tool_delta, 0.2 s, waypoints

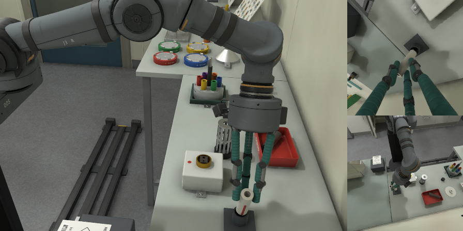R 155 502 486, -5 92 -39, 12 39 91, 29. Base. Camera 613, 1 54 84, 100 -1 0

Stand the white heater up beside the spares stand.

R499507505500500500489 B500500500
